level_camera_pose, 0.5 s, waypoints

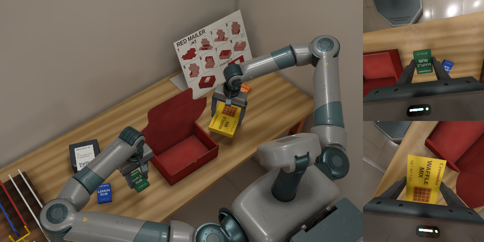R 197 1295 1085, -2 100 2, -92 -2 39, 109. L -164 1289 769, 0 100 0, -78 0 -62, 56. Base. Camera 1413, 0 77 64, 100 0 0
R549824521498600502408498539109 L459822442500600500422500438056 B500500500

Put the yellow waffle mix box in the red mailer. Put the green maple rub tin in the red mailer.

R507822488497600504435495576107 L459822442500600500421500438053
